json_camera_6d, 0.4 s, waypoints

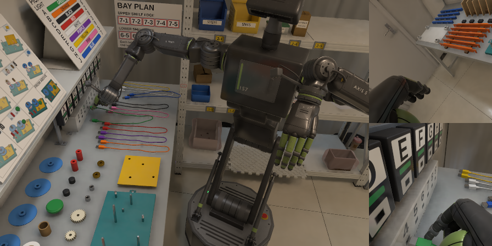R -453 -83 1476, -61 59 53, 8 -62 78, 2, tips 16 35 124, 16 59 126, 6 45 63, -10 43 56, -22 42 51. L 271 71 795, -6 80 60, 46 -51 73, 96, tips 15 12 123, 21 -106 124, 4 -106 125, -13 -107 122, -28 -104 102. Base. Camera 889, 6 -80 -60
{"right": {"position": [-0.453, -0.083, 1.476], "rotation": [-0.786, -0.522, -0.332, 0.079, -0.617, 0.783], "gripper": 0.002, "thumb": [0.016, 0.035, 0.124], "index": [0.016, 0.059, 0.126], "middle": [0.006, 0.045, 0.063], "ring": [-0.010, 0.043, 0.056], "little": [-0.022, 0.042, 0.051]}, "left": {"position": [0.271, 0.071, 0.795], "rotation": [-0.885, -0.317, 0.340, 0.462, -0.511, 0.725], "gripper": 0.096, "thumb": [0.015, 0.012, 0.123], "index": [0.021, -0.106, 0.124], "middle": [0.004, -0.106, 0.125], "ring": [-0.013, -0.107, 0.122], "little": [-0.028, -0.104, 0.102]}, "base": [0.000, 0.000, 0.000]}

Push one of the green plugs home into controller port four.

{"right": {"position": [-0.456, -0.083, 1.474], "rotation": [-0.788, -0.531, -0.312, 0.099, -0.610, 0.787], "gripper": 0.000, "thumb": [0.018, 0.047, 0.120], "index": [0.018, 0.047, 0.121], "middle": [0.006, 0.044, 0.063], "ring": [-0.010, 0.043, 0.056], "little": [-0.021, 0.042, 0.051]}, "left": {"position": [0.271, 0.072, 0.795], "rotation": [-0.885, -0.317, 0.340, 0.462, -0.511, 0.725], "gripper": 0.096, "thumb": [0.015, 0.012, 0.123], "index": [0.021, -0.106, 0.124], "middle": [0.004, -0.106, 0.125], "ring": [-0.013, -0.107, 0.122], "little": [-0.028, -0.104, 0.102]}, "base": [0.000, 0.000, 0.000]}
